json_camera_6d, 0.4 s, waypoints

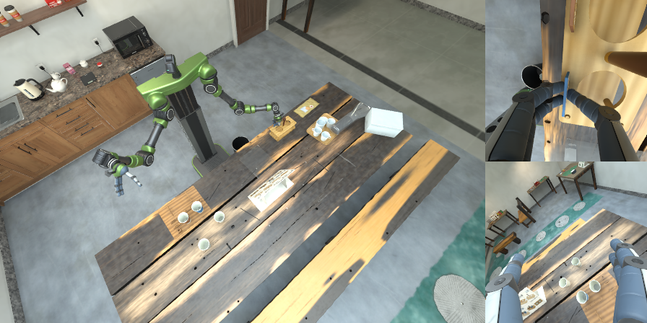R -627 152 1122, 41 91 8, -88 38 29, 126, tips 0 -75 146, 12 74 147, -12 74 147. L 351 -392 2129, -1 36 93, 63 73 -28, 0, tips 0 8 145, 12 -9 146, -12 -9 146. Base. Camera 1850, -6 -46 -89
{"right": {"position": [-0.627, 0.152, 1.122], "rotation": [-0.229, 0.188, -0.955, -0.882, 0.376, 0.286], "gripper": 0.126, "thumb": [0.000, -0.075, 0.146], "index": [0.012, 0.074, 0.147], "middle": [-0.012, 0.074, 0.147]}, "left": {"position": [0.351, -0.392, 2.129], "rotation": [0.779, -0.581, 0.238, 0.627, 0.728, -0.277], "gripper": 0.000, "thumb": [0.000, 0.008, 0.145], "index": [0.012, -0.009, 0.146], "middle": [-0.012, -0.009, 0.146]}, "base": [0.000, 0.000, 0.000]}

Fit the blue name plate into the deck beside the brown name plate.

{"right": {"position": [-0.627, 0.152, 1.122], "rotation": [-0.229, 0.189, -0.955, -0.882, 0.376, 0.286], "gripper": 0.126, "thumb": [0.000, -0.075, 0.146], "index": [0.012, 0.074, 0.147], "middle": [-0.012, 0.074, 0.147]}, "left": {"position": [0.352, -0.393, 2.130], "rotation": [0.779, -0.581, 0.238, 0.627, 0.728, -0.276], "gripper": 0.016, "thumb": [0.000, 0.018, 0.145], "index": [0.012, -0.017, 0.146], "middle": [-0.012, -0.016, 0.146]}, "base": [0.000, 0.000, 0.000]}
